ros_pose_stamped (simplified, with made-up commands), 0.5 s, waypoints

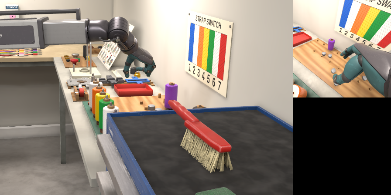R 724 -60 213, -4 37 -93, 98 19 3, 68, tips 15 6 122, 24 89 123, 7 89 123, -8 31 78, -18 32 70. Base. Camera 332 -1589 589, 26 92 -28, 96 -26 4
pose: {position: {x: 0.7242, y: -0.0597, z: 0.2135}, orientation: {x: -0.624, y: -0.759, z: -0.132, w: 0.133}}
gripper: {position: 0.0676}
thumb: {thumb_x: 0.0151, thumb_y: 0.0062, thumb_z: 0.1220}
index: {index_x: 0.0242, index_y: 0.0888, index_z: 0.1228}
middle: {middle_x: 0.0067, middle_y: 0.0887, middle_z: 0.1230}
ring: {ring_x: -0.0084, ring_y: 0.0313, ring_z: 0.0782}
little: {little_x: -0.0184, little_y: 0.0324, little_z: 0.0701}
base: {forward: 0.0000, left: 0.0000, turn_left: 0.000}

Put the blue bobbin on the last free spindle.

pose: {position: {x: 0.8454, y: -0.2096, z: 0.1855}, orientation: {x: -0.807, y: -0.542, z: -0.203, w: 0.118}}
gripper: {position: 0.0677}
thumb: {thumb_x: 0.0152, thumb_y: 0.0055, thumb_z: 0.1213}
index: {index_x: 0.0241, index_y: 0.0888, index_z: 0.1228}
middle: {middle_x: 0.0067, middle_y: 0.0889, middle_z: 0.1230}
ring: {ring_x: -0.0084, ring_y: 0.0313, ring_z: 0.0779}
little: {little_x: -0.0178, little_y: 0.0322, little_z: 0.0700}
